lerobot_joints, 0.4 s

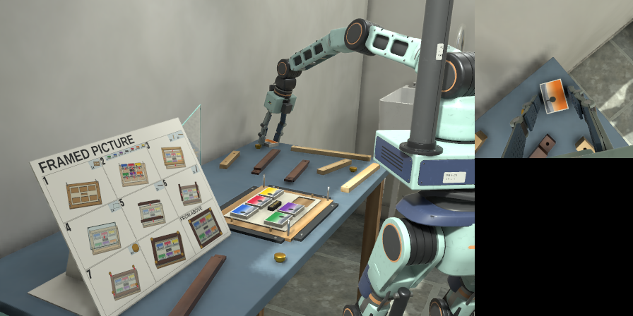R joints -16 75 16 43 -16 46 -1, 738 299 28, 26 16 -95, 47 -88 -2, 61. Torso joints 385. Base. Camera -1103 680 516, 95 -13 -29, -13 -99 2
{"j1.pos": -16.2, "j2.pos": 75.2, "j3.pos": 15.8, "j4.pos": 42.6, "j5.pos": -15.8, "j6.pos": 45.9, "j7.pos": -0.7, "grip.pos": 44, "t1.pos": 384.6, "forward.pos": 0.0, "left.pos": 0.0, "turn_left.pos": 0.0}

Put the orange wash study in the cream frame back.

{"j1.pos": -16.2, "j2.pos": 75.2, "j3.pos": 15.8, "j4.pos": 42.7, "j5.pos": -15.8, "j6.pos": 45.8, "j7.pos": -0.7, "grip.pos": 25, "t1.pos": 384.6, "forward.pos": 0.0, "left.pos": 0.0, "turn_left.pos": 0.0}
